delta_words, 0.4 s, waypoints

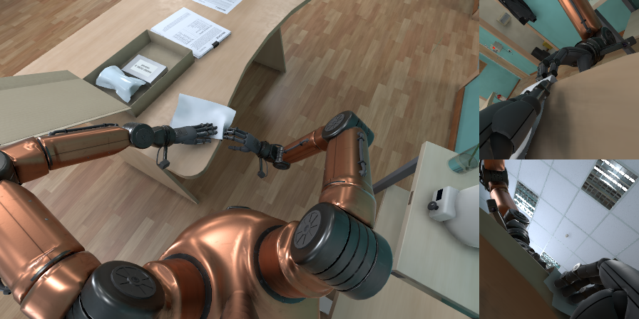R -41 691 412, -95 20 22, -20 -98 4, 65, tips 12 0 104, 18 78 105, 3 78 105, -10 79 102. L -152 676 390, 16 98 11, -84 19 -51, 25, tips 46 -87 62, 23 -120 82, 4 -130 85, -15 -122 82. Camera 1401, 0 90 44, 100 0 0

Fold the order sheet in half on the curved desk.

R away 1 tipaway 0 open 2t500501500i500501500m500502500r500500500 L left 1 down 3 near 1 tipnear 1 tipleft 1 close 15t500500500i500501501m500509509r500500500
